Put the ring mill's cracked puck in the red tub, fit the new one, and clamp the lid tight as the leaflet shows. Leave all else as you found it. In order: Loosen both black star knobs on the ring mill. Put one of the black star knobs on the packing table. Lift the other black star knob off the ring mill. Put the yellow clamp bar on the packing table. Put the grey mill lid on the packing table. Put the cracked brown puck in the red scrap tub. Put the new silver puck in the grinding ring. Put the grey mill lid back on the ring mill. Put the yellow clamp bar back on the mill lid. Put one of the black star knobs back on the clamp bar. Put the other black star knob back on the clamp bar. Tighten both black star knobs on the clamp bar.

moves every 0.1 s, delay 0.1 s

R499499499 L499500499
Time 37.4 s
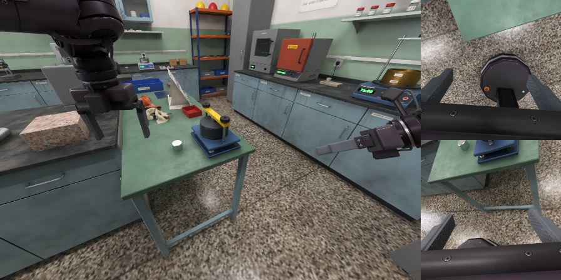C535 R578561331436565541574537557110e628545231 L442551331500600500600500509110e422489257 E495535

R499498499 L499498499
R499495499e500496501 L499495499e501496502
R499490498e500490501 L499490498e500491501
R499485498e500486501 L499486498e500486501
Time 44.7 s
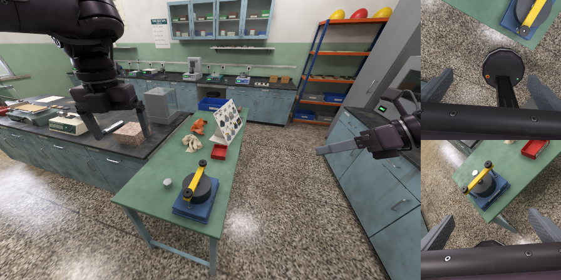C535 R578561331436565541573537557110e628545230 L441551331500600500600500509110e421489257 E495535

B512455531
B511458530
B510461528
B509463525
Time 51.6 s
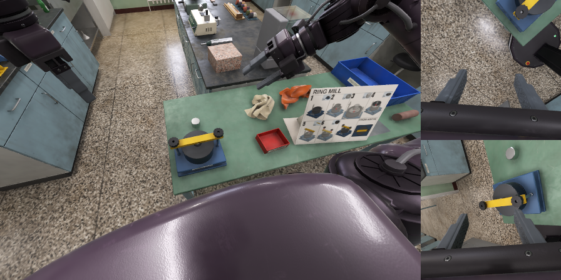C559 R529572350433574506573567492060e620545288 L425558319500600500575500434070e414484241 E480559

R473528492466532494500 L512520501500549500500e490509513
R476528492468534492500e480509531 L512521501500549500500e490511514
R478528493471535489500e482499527 L511521502500549499500e493510513
R480527493473536487500e481493526 L511521501500549499500e494510513
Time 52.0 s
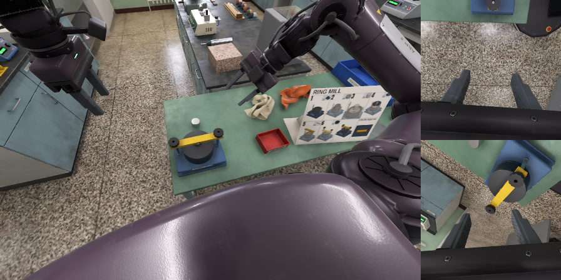C559 R518586348442582498558539429059e612552302 L430567321500600500510500400061e409488245 E480559

R482527492475538486500e480489524 L510521501501549500500e496509513
R484527492478540485500e479485523 L511521501501549500500e497510514
R486526492481540485500e477481522 L511520501500549500500e499508514
R488526492484541484500e473477522 L511520501500549500500e499509515
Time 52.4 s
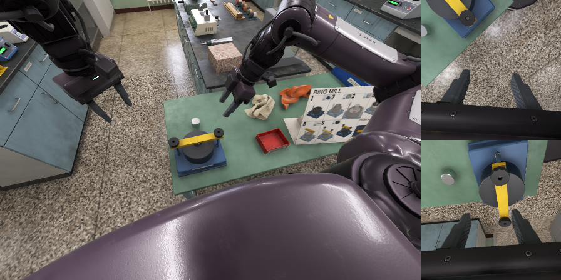C559 R510598345459591496510500400059e604547312 L435577322500600500439500421061e407492250 E480559

R490526492487543483500e468472522 L511521502500549500500
R491525492490543483500e464467520 L511522502500549499500
R493524492493543483500e458465518 L511521501500549499500e505505512
R494522492496542483500e454467516 L511520501501549500500e503508514
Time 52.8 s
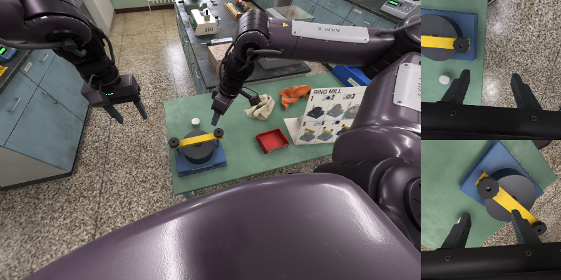C559 R506610342482598498446488416059e591535321 L440586323500600499401500484061e408494255 E480559

R496518494499535486500e459479513 L511520501501550500500
R497512495500525490500e471493510 L511521502500549499500e505508515
R500506496500513495500 L512521502500549500500e505509516
L513521502501549500500e506509515
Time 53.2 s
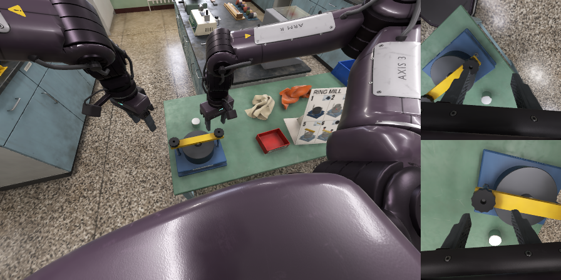C559 R505617340500600500414500450059e575525327 L446596325500600500417500556061e411496261 E480559

R501500499 L513520502500549500500e507509515
L512520501500549500500e506511516
L511521502500550499500e507510516
L510521502500549499500e507511515
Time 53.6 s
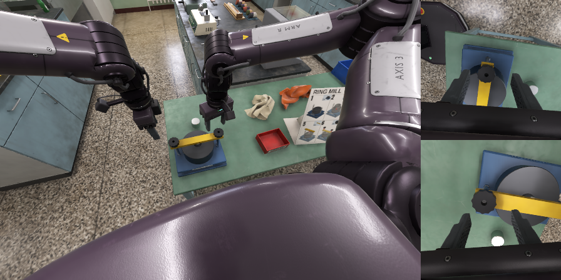C559 R504617340500600500413500451059e573526327 L451605326500600500479500598061e413500267 E480559

L511520502501548500500e508511515
L511519501501547500500
L509516501500539500500
L507512500500529500500
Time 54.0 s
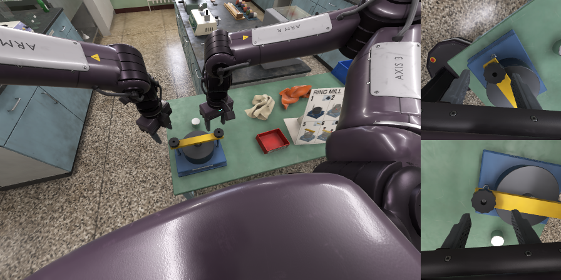C559 R504617340500600500413500451059e574526327 L456615327500600500549500587061e417504273 E480559

L504506500500516500500
L500501499
hold
hold
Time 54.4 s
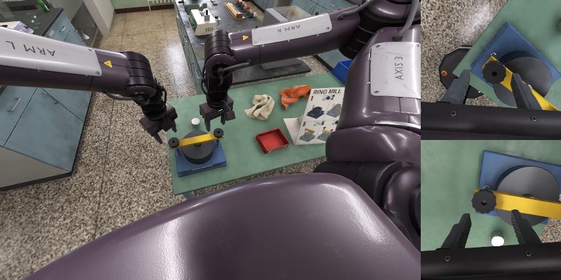C559 R504617340500600500413500451059e573526327 L457617328500600500565500576061e421504275 E480559

hold
hold
R500499498 L500499498
R499498497 L499498497
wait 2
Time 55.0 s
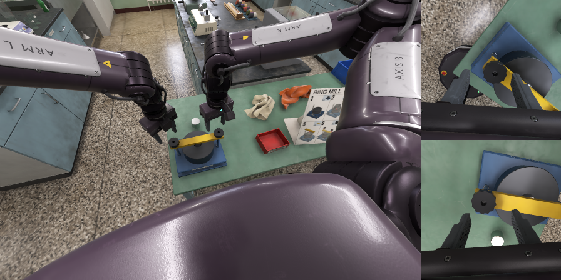C559 R504617340500600500413500451059e574526327 L457617327500600500565500576061e420504275 E480559

hold
R505510499500501500500 L505510498
R510520498 L510519498
R510523498 L510522499
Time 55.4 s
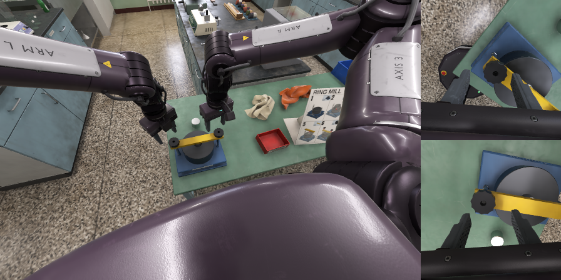C559 R505619340500600500413500451059e574527327 L458619327500600500565500576061e421505276 E480559

R507520499 L507520499
R503518498 L503518498
R500514498500500500460 L500514498501500499460
R499509498500500500460 L499509498501500499460
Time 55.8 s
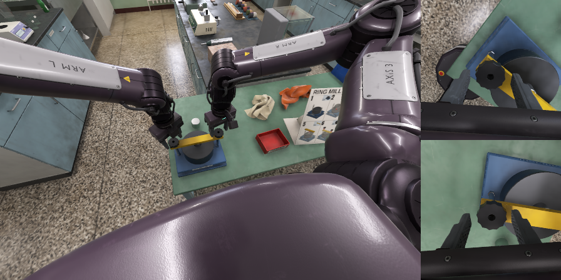C559 R508628340500600500413500451059e575532328 L461628327500600499565501576061e423510280 E480559

R499504499501500500460 L499504498500500500460
L500501499
R500499498500500500460
R500499498500500500490 L500499498501500500460
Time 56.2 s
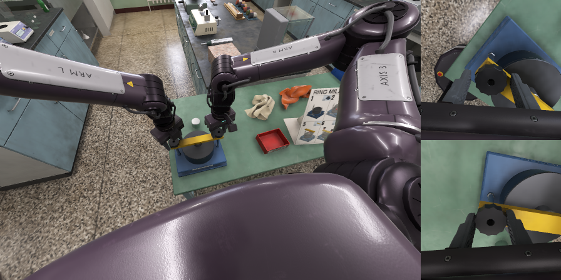C559 R508631340500600500413500451043e576533328 L461631327500600500565500576051e423512281 E480559

R500499498500500500490 L500499498501500500490
R500499498500500500490 L500499498500500500490
L500499499500500500490
hold
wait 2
